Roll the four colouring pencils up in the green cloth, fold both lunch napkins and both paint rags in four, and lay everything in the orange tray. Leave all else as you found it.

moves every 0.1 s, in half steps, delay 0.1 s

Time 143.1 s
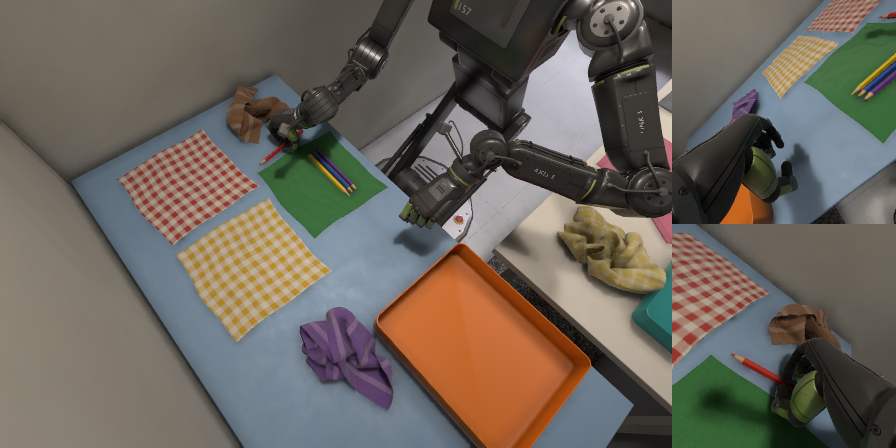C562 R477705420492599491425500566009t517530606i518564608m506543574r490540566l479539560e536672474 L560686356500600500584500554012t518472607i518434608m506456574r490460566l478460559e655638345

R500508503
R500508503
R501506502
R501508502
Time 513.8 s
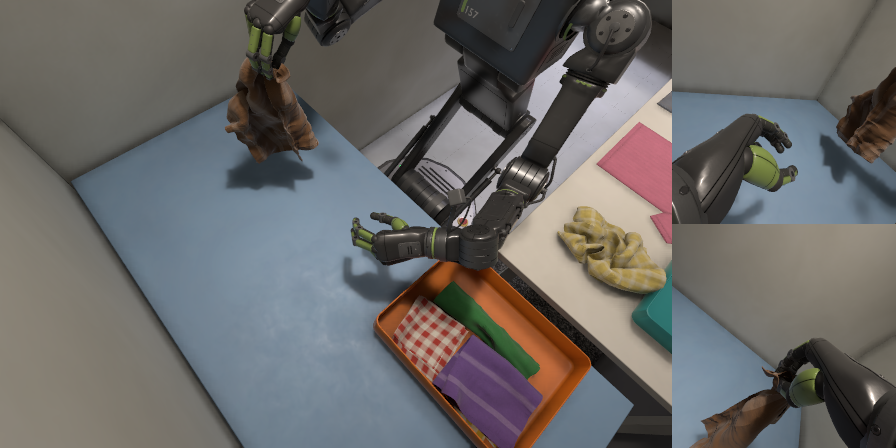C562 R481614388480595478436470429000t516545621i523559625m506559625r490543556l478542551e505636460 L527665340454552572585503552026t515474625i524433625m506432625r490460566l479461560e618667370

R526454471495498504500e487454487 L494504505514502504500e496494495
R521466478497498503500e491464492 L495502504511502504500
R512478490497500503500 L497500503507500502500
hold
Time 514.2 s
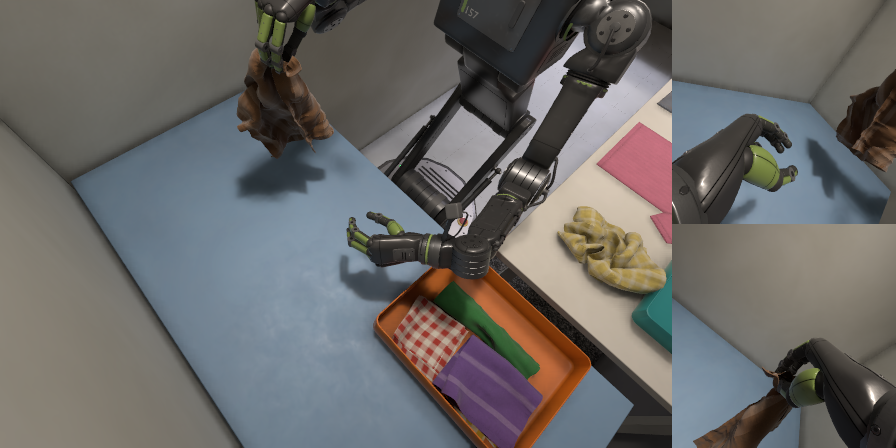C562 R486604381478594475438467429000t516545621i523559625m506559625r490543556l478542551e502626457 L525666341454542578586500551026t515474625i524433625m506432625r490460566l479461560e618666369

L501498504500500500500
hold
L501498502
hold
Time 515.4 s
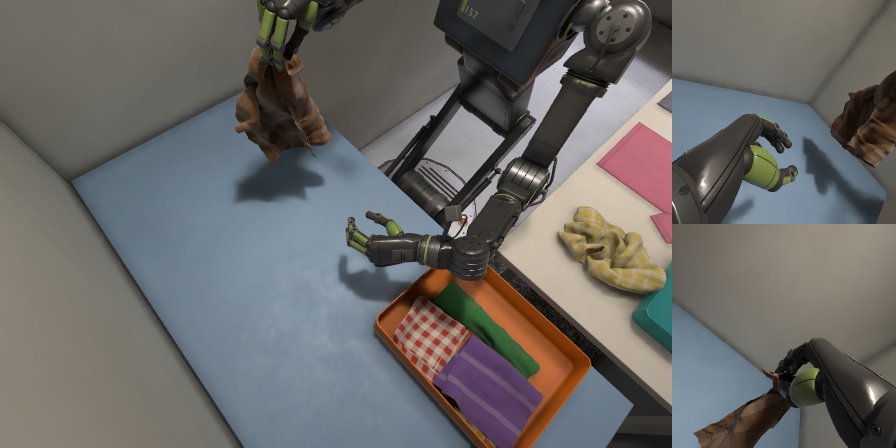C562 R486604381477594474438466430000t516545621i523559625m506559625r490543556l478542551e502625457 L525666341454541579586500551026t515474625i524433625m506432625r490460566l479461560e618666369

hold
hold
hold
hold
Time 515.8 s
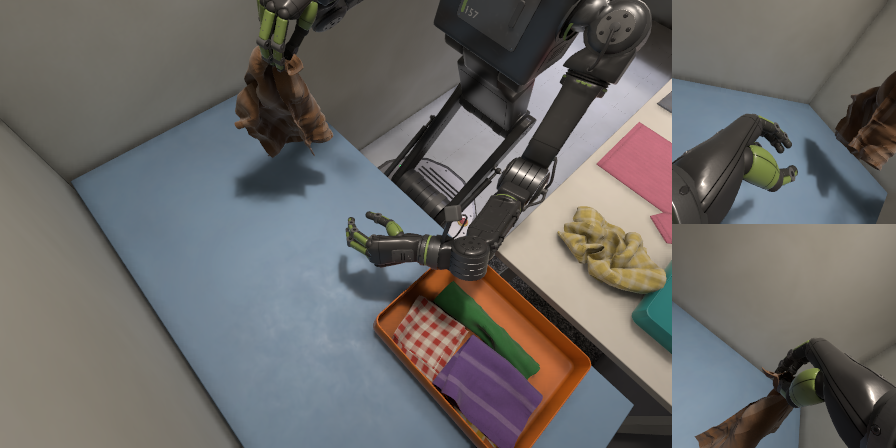C562 R486604381477594474438466430000t516545621i523559625m506559625r490543556l478542551e502625457 L525666341454541579586500551026t515474625i524433625m506432625r490460566l479461560e618666369

hold
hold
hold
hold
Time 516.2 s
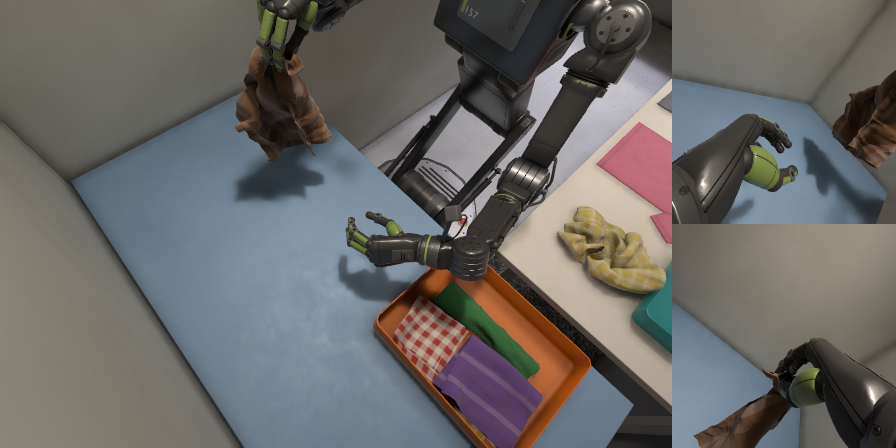C562 R486604381477594474438466430000t516545621i523559625m506559625r490543556l478542551e502625457 L525666341454541579586500551026t515474625i524433625m506432625r490460566l479461560e618666369

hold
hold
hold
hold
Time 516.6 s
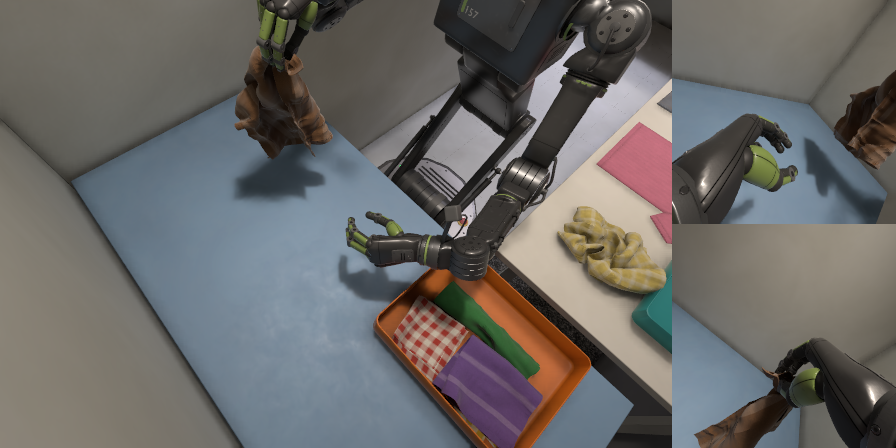C562 R486604381477594474438466430000t516545621i523559625m506559625r490543556l478542551e502625457 L525666341454541579586500551026t515474625i524433625m506432625r490460566l479461560e618666369

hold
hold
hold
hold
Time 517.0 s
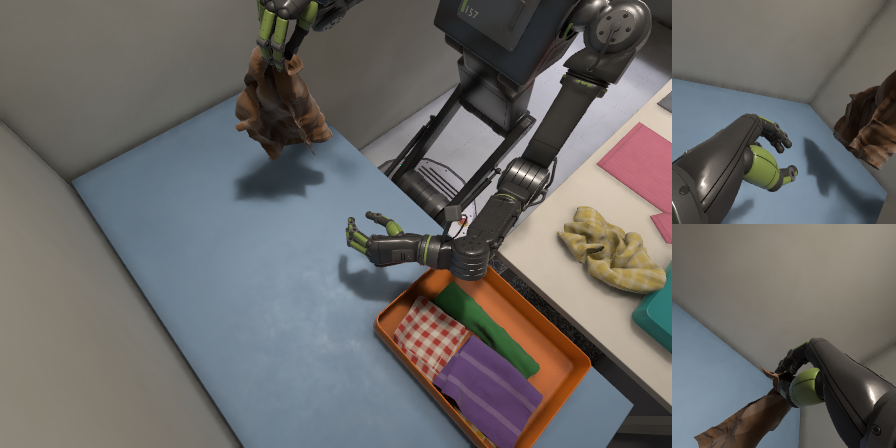C562 R486604381477594474438466430000t516545621i523559625m506559625r490543556l478542551e502625457 L525666341454541579586500551026t515474625i524433625m506432625r490460566l479461560e618666369

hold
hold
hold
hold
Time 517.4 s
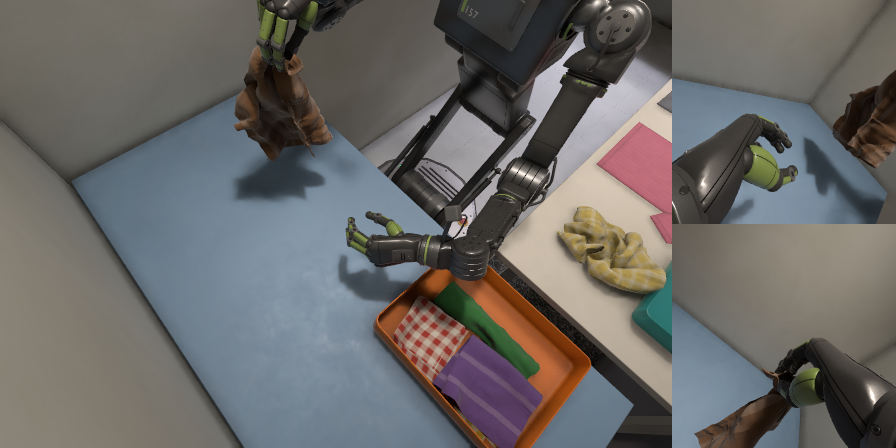C562 R486604381477594474438466430000t516545621i523559625m506559625r490543556l478542551e502625457 L525666341454541579586500551026t515474625i524433625m506432625r490460566l479461560e618666369

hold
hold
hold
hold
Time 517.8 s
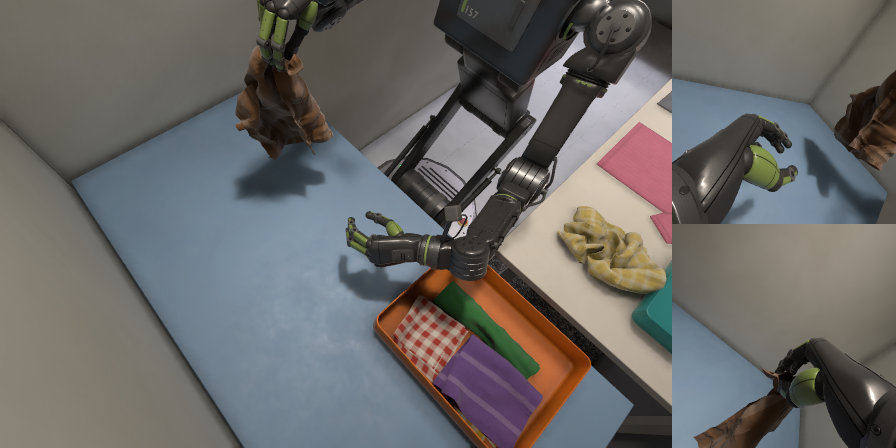C562 R486604381477594474438466430000t516545621i523559625m506559625r490543556l478542551e502625457 L525666341454541579586500551026t515474625i524433625m506432625r490460566l479461560e618666369

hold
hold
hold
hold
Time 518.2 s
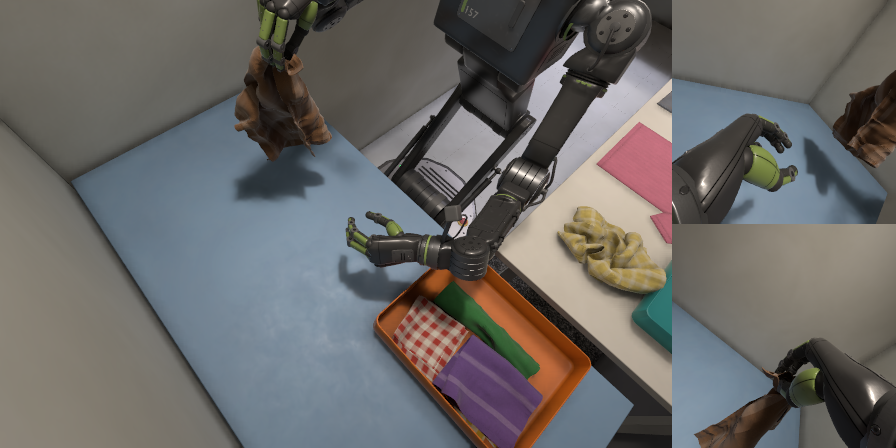C562 R486604381477594474438466430000t516545621i523559625m506559625r490543556l478542551e502625457 L525666341454541579586500551026t515474625i524433625m506432625r490460566l479461560e618666369

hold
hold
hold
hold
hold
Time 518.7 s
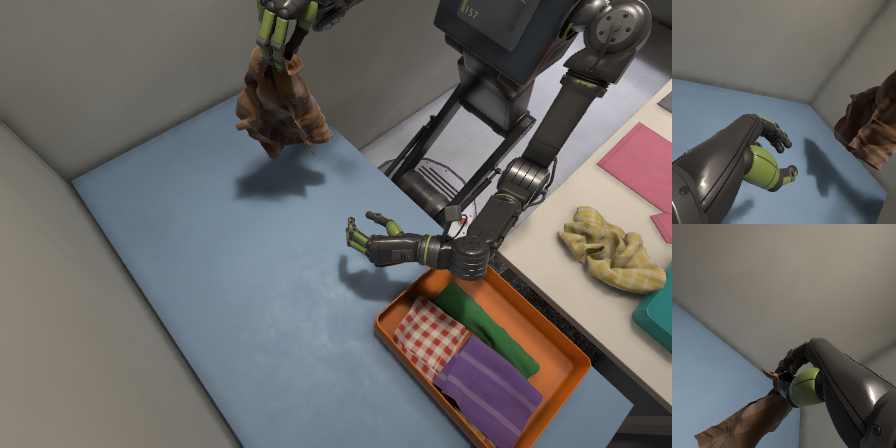C562 R486604381477594474438466430000t516545621i523559625m506559625r490543556l478542551e502625457 L525666341454541579586500551026t515474625i524433625m506432625r490460566l479461560e618666369

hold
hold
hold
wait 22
L493492511502500499500t500499500m500501500e502496493
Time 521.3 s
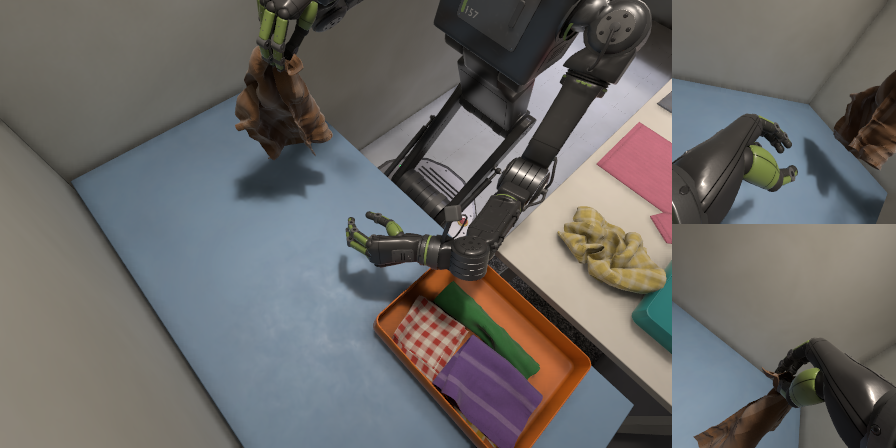C562 R486604381477594474438466430000t516545621i523559625m506559625r490543556l478542551e502625457 L525666341454541579586500551026t515474625i524433625m506432625r490460566l479461560e618666369

L482486522503502497500t500494499i500502500m500503499l500500499e503494487
L473478533503502495500t500499500i500501500m500501500l501500500
L466472543505502493500
L461470547506502495500e482488494
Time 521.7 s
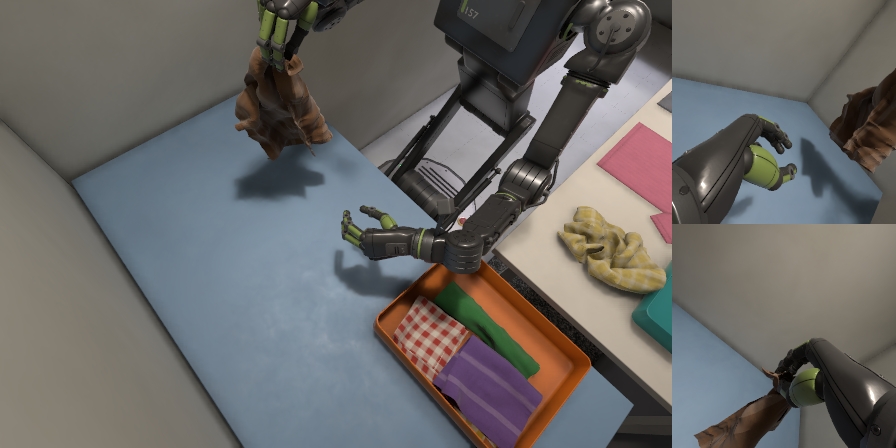C562 R486604381477594474438466430000t516545621i523559625m506559625r490543556l478542551e502625457 L521664345456540580587497550022t515471624i524434625m506434625r490460566l479461559e618666368

R500498503 L461472547505502493500e486486489
L464472545505502493500e481484490
L464472545508504494500e480482488
L466472543506504492500e477482488
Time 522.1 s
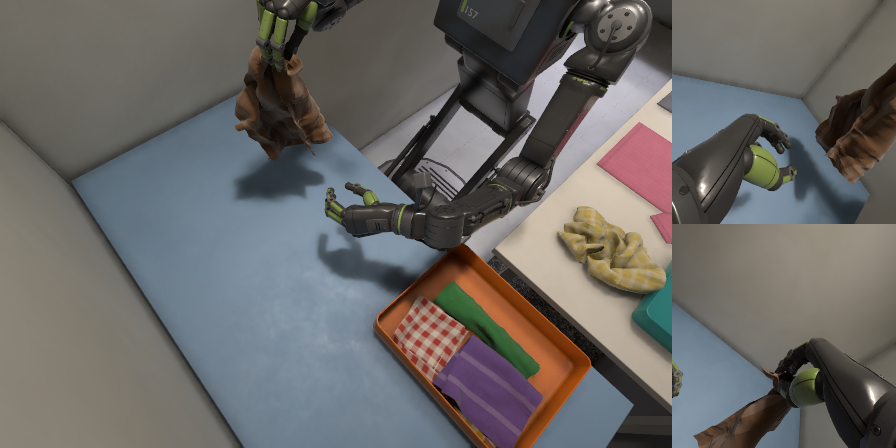C562 R486604381477594474438466430000t516545621i523559625m506559625r490543556l478542551e502625457 L513658355459539583587490548024t515472624i524434625m506434625r490460566l479461560e614663367

L468476539506502492500e477482488
L472482536503502495500e484482487
L480490529502502496500e488486492
L485494525502502496500e491488492
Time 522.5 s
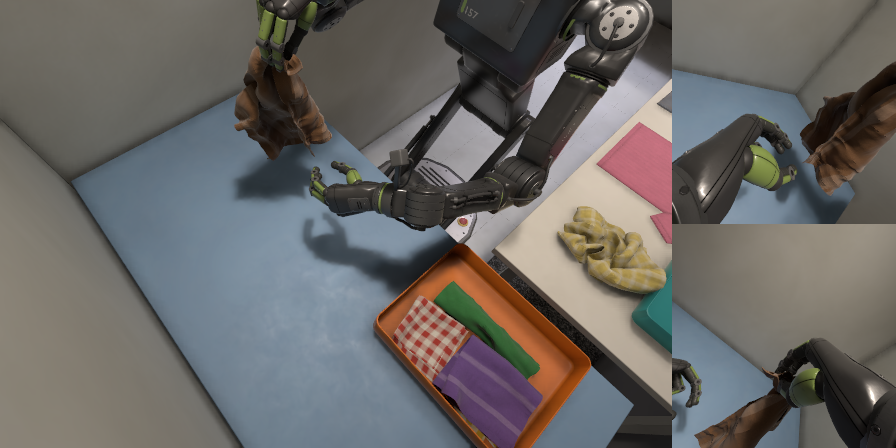C562 R486604381477594474438466430000t516545621i523559625m506559625r490543556l478542551e502625457 L506654364463537585588484545024t515472624i524434625m506434625r490460566l479461560e610659364

L486496527502502496500e492488491
L488498523503500497500e492490494
L491498515503500497500e490494500
L496498508
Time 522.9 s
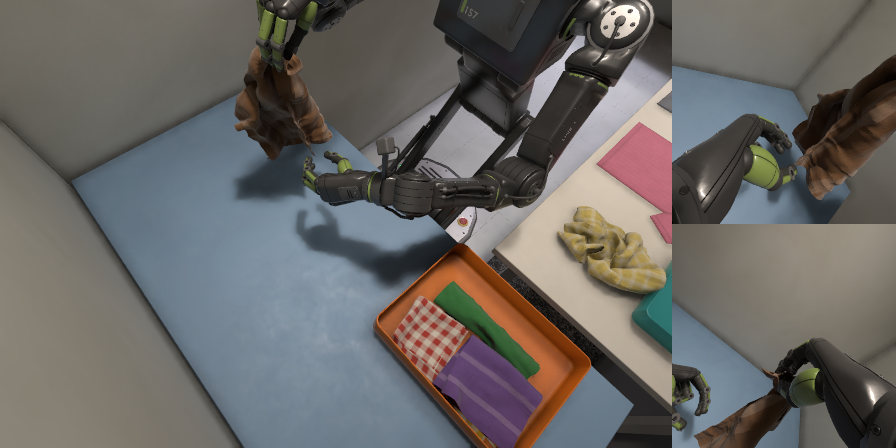C562 R486604381477594474438466430000t516545621i523559625m506559625r490543556l478542551e502625457 L502653369465537586588480544024t515472624i524434625m506434625r490460566l479461560e609657363

hold
hold
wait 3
L503496503
hold
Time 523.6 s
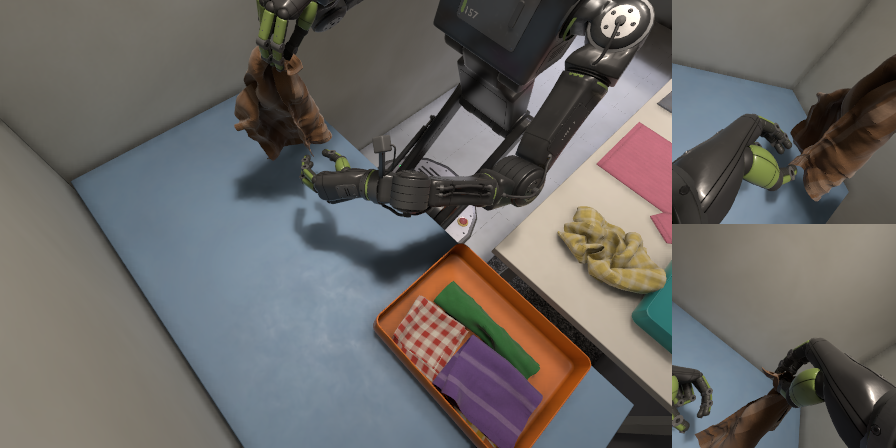C562 R486604381477594474438466430000t516545621i523559625m506559625r490543556l478542551e502625457 L501653370466536587588479544024t515472624i524434625m506434625r490460566l479461560e608657363

hold
hold
L499500506
L498502510
L496502517
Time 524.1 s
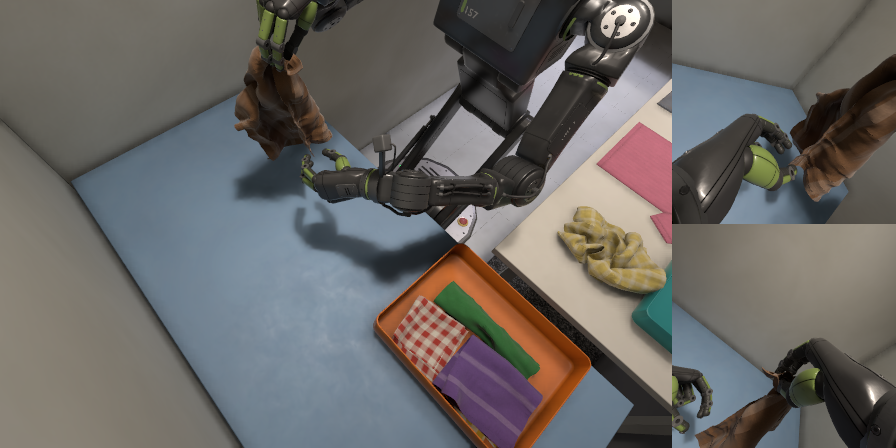C562 R486604381477594474438466430000t516545621i523559625m506559625r490543556l478542551e502625457 L501653370466536587588479544024t515472624i524434625m506434625r490460566l479461560e608657363

L495504519e499498498
L494504521e502494493
L494504518e499494496
L492504519e494498502
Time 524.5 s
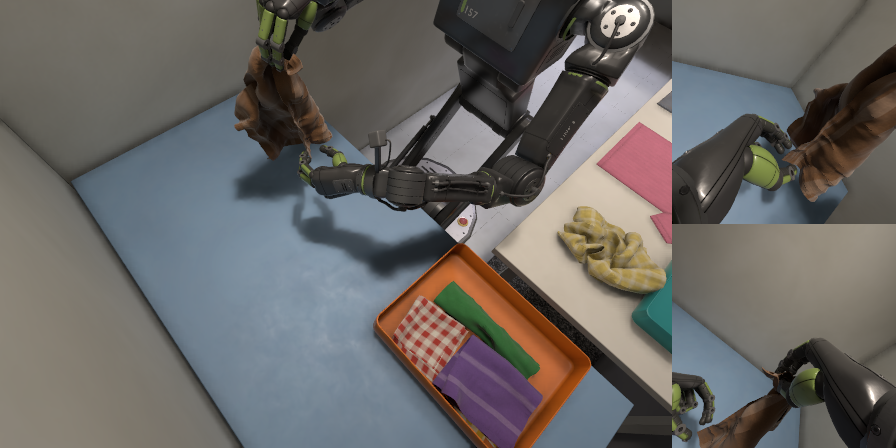C562 R486604381477594474438466430000t516545621i523559625m506559625r490543556l478542551e502625457 L500654374466536586588479544024t515472624i524434625m506434625r490460566l479461560e608657363

L494504521
L494504521
L494504521e496498498
L496504517e498494491
